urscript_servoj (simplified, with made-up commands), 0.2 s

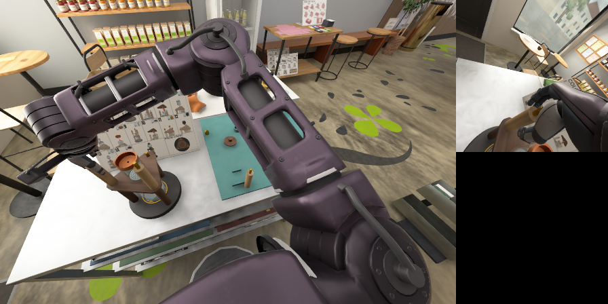R joints 111 3 -103 97 74 -57 69, 465 173 1065, 1 1 -100, 81 58 1, 40, tips 12 13 104, 20 66 105, 5 66 105, -8 34 54, -19 34 48. Torso joints 681. Base. Head -28 52. Camera 118 -36 1396, 55 -29 -78, -46 -89 0
servoj([1.9323, 0.0537, -1.8019, 1.7005, 1.2873, -0.9971, 1.1997])
rq_move(128)
set_thumb([0.012, 0.013, 0.104])
set_index([0.020, 0.066, 0.105])
set_middle([0.005, 0.066, 0.105])
set_ring([-0.008, 0.034, 0.054])
set_little([-0.019, 0.034, 0.048])
set_torso([0.681])
set_base([0.000, 0.000, 0.0000])
set_head([-0.4811, 0.9003])

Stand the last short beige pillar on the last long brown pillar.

servoj([1.9407, 0.0560, -1.7927, 1.6973, 1.3022, -1.0034, 1.1883])
rq_move(127)
set_thumb([0.013, 0.012, 0.104])
set_little([-0.018, 0.034, 0.049])
set_base([0.000, 0.000, -0.0003])
